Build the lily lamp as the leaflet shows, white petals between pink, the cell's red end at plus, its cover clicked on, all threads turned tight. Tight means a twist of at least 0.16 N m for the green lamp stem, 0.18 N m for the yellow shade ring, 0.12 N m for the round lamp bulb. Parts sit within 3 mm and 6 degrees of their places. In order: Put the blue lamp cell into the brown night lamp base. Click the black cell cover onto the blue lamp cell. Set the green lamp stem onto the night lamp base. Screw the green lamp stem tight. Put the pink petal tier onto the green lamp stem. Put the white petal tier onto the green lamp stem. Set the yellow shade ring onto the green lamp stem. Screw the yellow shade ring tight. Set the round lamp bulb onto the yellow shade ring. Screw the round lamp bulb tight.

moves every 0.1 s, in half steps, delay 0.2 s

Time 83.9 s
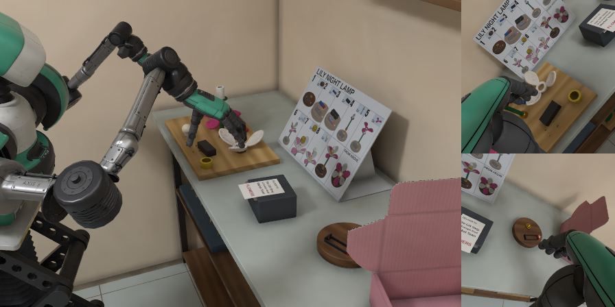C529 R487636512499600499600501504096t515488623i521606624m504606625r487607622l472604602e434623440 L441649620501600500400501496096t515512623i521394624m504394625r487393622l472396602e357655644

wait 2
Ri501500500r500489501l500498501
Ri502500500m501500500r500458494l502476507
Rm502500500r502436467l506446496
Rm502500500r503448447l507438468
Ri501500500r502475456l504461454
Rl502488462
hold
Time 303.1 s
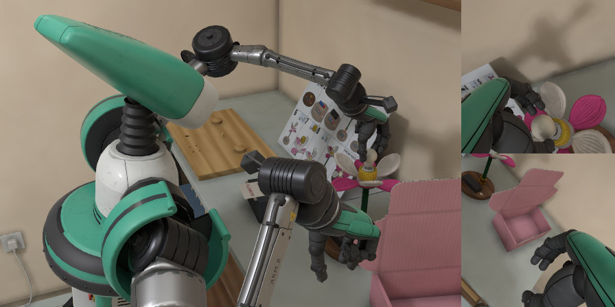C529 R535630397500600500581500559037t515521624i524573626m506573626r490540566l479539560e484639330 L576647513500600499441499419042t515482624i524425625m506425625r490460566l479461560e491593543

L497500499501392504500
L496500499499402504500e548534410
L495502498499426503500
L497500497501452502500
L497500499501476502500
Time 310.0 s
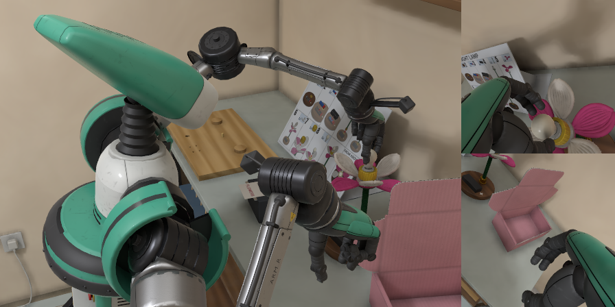C529 R535630397500600500581500559037t515521624i524573626m506573626r490540566l479539560e484639330 L576647514501600499458500409042t515481624i524425625m506425625r490460566l478461559e494593539

L497500497501426502500
L497502497501452502500
L498500501501476502500
L498500501
hold
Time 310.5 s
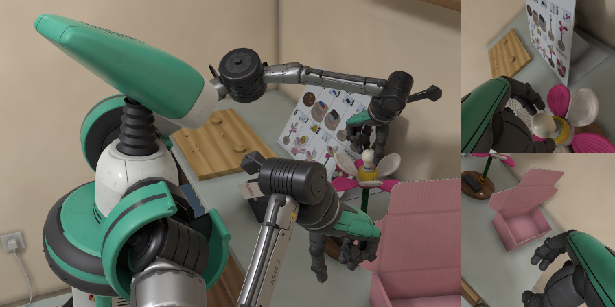C529 R535630397500600500581500559037t515521624i524573626m506573626r490540566l479539560e484639330 L576647513501600500529500404042t515481624i524425625m506425625r490460566l478461559e504600521

L498498501500500500500
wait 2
Lt500496500i500504500m500504500
Lt500495500i500505500m500509500
Lm500504500
Lt500496500i500505500m500504500
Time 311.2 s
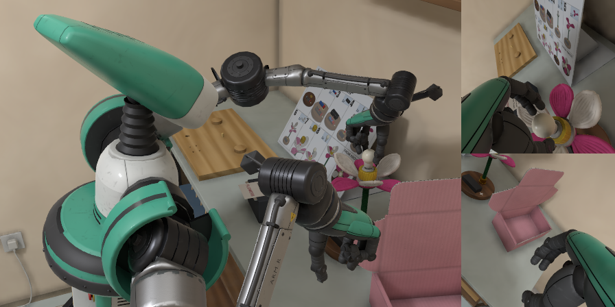C529 R535630397500600500581500559037t515521624i524573626m506573626r490540566l479539560e483639330 L576647513500600500533500406040t515481624i524425625m506425625r490460566l478461559e505601519

Lt500496500i500504500m500503500
Lt500501500i500501500m500501500
Lt500496499i499501500m500501500
Lt500490498i499503499m500503499r500500497l501500498
Lt501486497i499506499m500505498
Lr500500497l501499497
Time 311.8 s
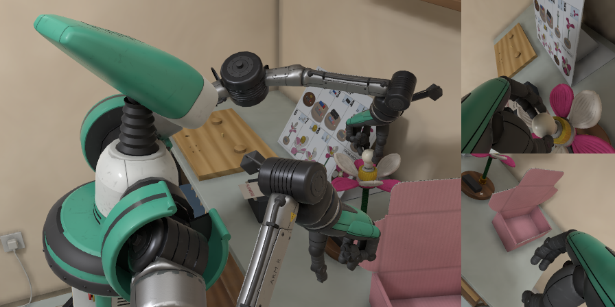C529 R535630397500600500581500559037t515521624i524573626m506573626r490540566l479539560e483639330 L576647513500600500533500406029t515476624i523432625m506432625r490460566l478461559e505601519

L500500500500508500500t501486497i500507498m500507498r500500497
L500500500500524500500i499508498r500500497l501500498
L501500502500546500500r500500497l500500498
L501500502500570500500r500500497l500500498
L501500502499590498500l500500498
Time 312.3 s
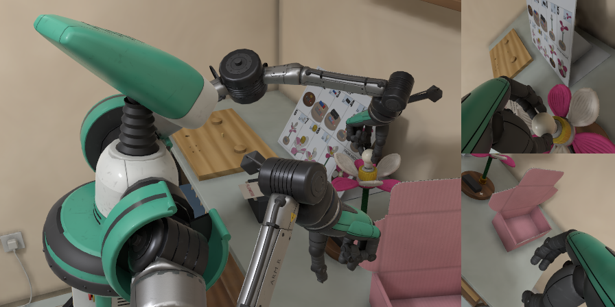C529 R535630397500600500581500559037t515521624i524573626m506573626r490540566l479539560e483639330 L576647513500600500518500402026t516474624i523433625m507433625r490460561l479460555e503599523

L503502501499600498500r500499497l500499498e447472587
L503502501500604500500
L503502501500606500500
L503502501500606500500i500506498r499499499l500499498e441508585
L503502501499606498500
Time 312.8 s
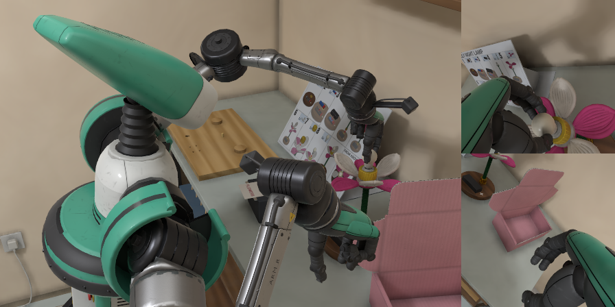C529 R535630397500600500581500559037t515521624i524573625m506573626r490540566l479539560e484640330 L576647513500600501446500416026t515475624i523433625m507434625r490459557l478459553e494594540

L503502501500606500500
L503502501498606501500i499506499r500498499
L503504501498606501500e470544547
L503504501497606499500
L503504501497606499500
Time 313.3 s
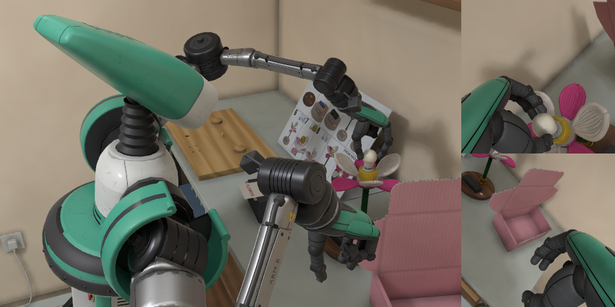C529 R535630397500600500581500559037t515521624i524573626m506573626r490540566l479539560e484640330 L576647513499600501400499492026t515475624i524434625m507434625r490458556l478458551e482600558

L503506501498606501500
L503508501498606501500
L502508499498606501500e554542466
L502508499499604503500e565530445
L500510500499602503500e573516427
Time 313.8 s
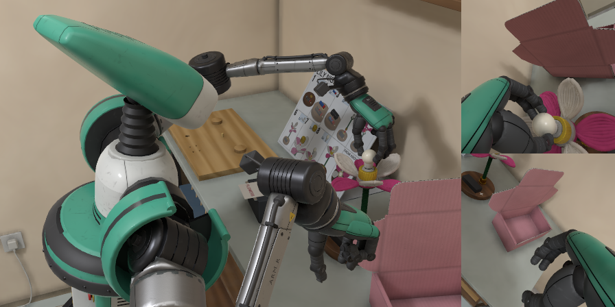C529 R535630397500600500581500559037t515521624i524573626m506573626r490540566l479539560e484640330 L576647513501600501434500575026t517475624i524433625m507434625r490457556l478458551e483613562

L499510498499592503500e571508415
L499510498499574503500e559502415
L497510499499550503500
L497510499501526504500t498486496
L499510498501510504500
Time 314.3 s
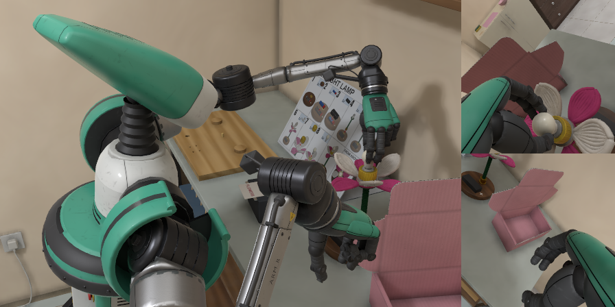C529 R535630397500600500581500559037t515521624i524573626m506573626r490540566l479539560e483639330 L576647513502600499506500600026t517475624i524433625m507434625r490457556l478458551e500616542

hold
hold
L500506500t500488498i499505499m500505499
L500504500t500495499i500502499m500502499
Lt500501500i500499500m500499500
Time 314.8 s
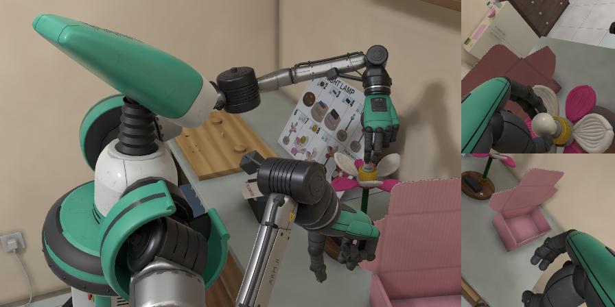C529 R535630397500600500581500559037t515521624i524573626m506573626r490540566l479539560e483639330 L576647513501600500511500599026t515475624i524433625m507434625r490457556l478458551e501616540

L500504500501498502500t500501500i500499500
L499504498501488502500t500502500i500498500m500498500
L500504500499474503500t500502500i500498500m500498500
L501502502499448503500t500504500i500495500m500495500
L501500502500424500500t500505500i500494500m500493500r500501502l500501501e439500584
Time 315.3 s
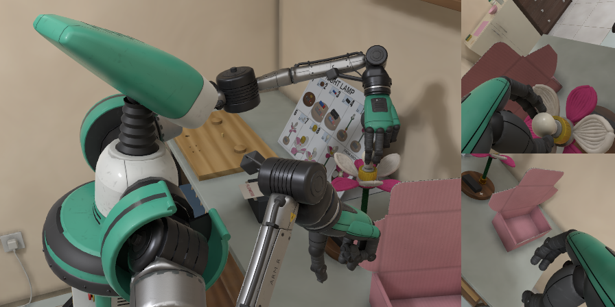C529 R535630397500600500581500559037t515521624i524573626m506573626r490540566l479539560e483639330 L576647513501600501506499600031t516478624i524431625m507432625r490457556l478458551e501616541

L498498501500402500500t500504500r500502506l501502505
L498496501498392501500t500502500r500502504l500502504
L498494501497388499500r500501507l501502504e434462554
L500496500499390498500r500501505l500501505
L499498498499392498500
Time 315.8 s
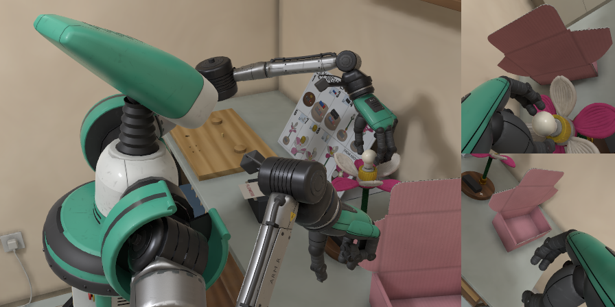C529 R535630397500600500581500559037t515521624i524573626m506573626r490540566l479539560e483639330 L576648513499600501430499571042t515482624i524425625m507425625r490459561l478461555e484613561

L499498498497392499500r500500502
L499498498500390500500r500500501e501440474
L501498497500388500500
L502498499503386501500e537446438
L502498499503386501500
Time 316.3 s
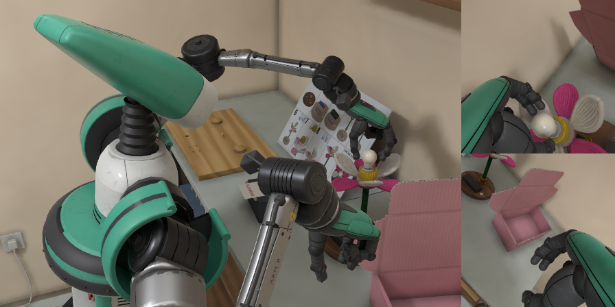C529 R535630397500600500581500559037t515521624i524573626m506573626r490540566l479539560e484639330 L576648513500600499400500495042t515482624i524425625m507425625r490460566l478461559e480602561

L500498500503384501500e558468413
L500498500501384502500
L498498501501384502500
L497500499501386502500e564514400
L497500497503392503500
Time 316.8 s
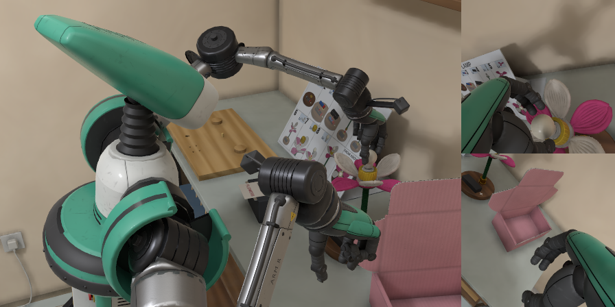C529 R535630397500600500581500559037t515521624i524573626m506573626r490540566l479539560e484639330 L576648513501600499458499409042t515482624i524425625m507425625r490460566l478461559e494594539

L497500497501402504500
L495500498501426502500
L496500499501452502500
L496500499501476502500
L498500501
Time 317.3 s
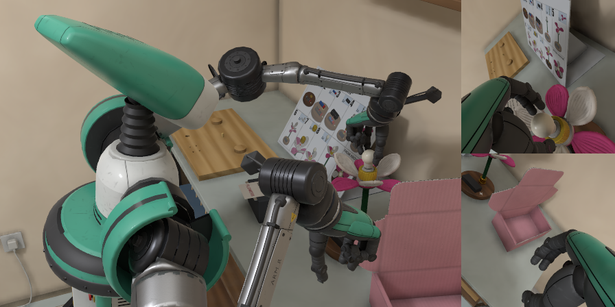C529 R535630397500600500581500559037t515521624i524573626m506573626r490540566l479539560e484639330 L576648513501600500529500404042t515482624i524425625m507425625r490460566l478461559e504601521

L500498500500498500500
L500498500
hold
Lt500495500i500504500m500504500
Li500509500m500509500
Li500504500m500504500
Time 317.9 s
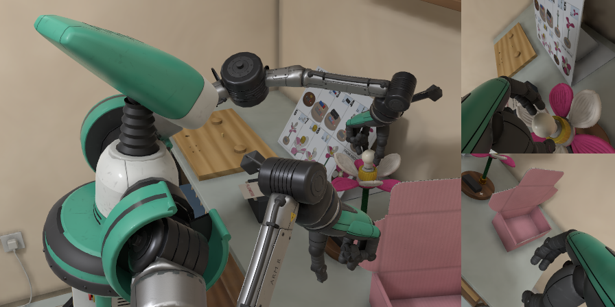C529 R535630397500600500581500559037t515521624i524573626m506573626r490540566l479539560e484640330 L576648513500600500533500406042t515482624i524425625m507425625r490460566l478461559e505602519

Lt499496500i500504500m500504500
L500500500t499496500i500503500m500503500
Lt500496500
Lt500499500i499500500m499500500
Lt501493498i499502499m500502499r500500499l501500499
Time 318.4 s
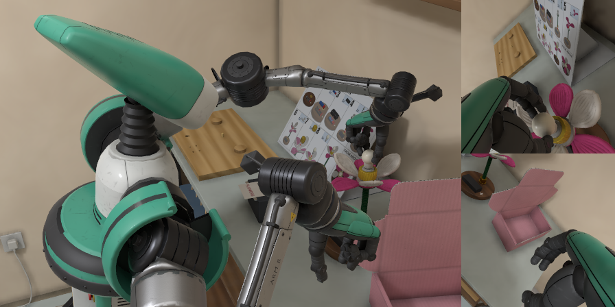C529 R535630397500600500581500559037t515521624i524573626m506573626r490540566l479539560e484640330 L576648513500600500533500406030t515477624i524432625m507432625r490460566l478461559e505602519

Lt501488497i499505499m500504498r500500497l501499497
Lt501486497i499506499m500506498
L500500500500508500500i499507498m500507498r500500497
L500500500500524500500t501487497i499508498r500500497l501500498
L501500502500546500500t501487497l501500498
L501500502500570500500r500500497l500500498
